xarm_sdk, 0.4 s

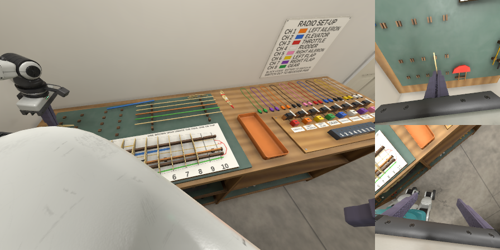R 296 -225 269, 0 0 -100, 0 -100 0, 128. L 103 728 93, -25 23 -94, -67 -74 0, 3. Base. Head 34 49. Camera 134 44 503, 55 37 -75, 56 -83 0
right.set_servo_cartesian([296.4, -225.2, 269.0, -180.0, 0.0, 0.0])
right.set_gripper_position(850)
left.set_servo_cartesian([103.2, 727.7, 93.5, -179.7, 19.9, -42.1])
left.set_gripper_position(17)
base.move(0.0, 0.0, 0.0)
head.move(34.3, 48.7)

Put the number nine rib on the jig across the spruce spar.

right.set_servo_cartesian([296.6, -225.2, 268.7, -179.9, 0.1, 0.0])
left.set_servo_cartesian([148.3, 643.5, 104.4, -180.1, 20.3, -29.3])
left.set_gripper_position(0)
base.move(0.0, -0.1, 0.0)
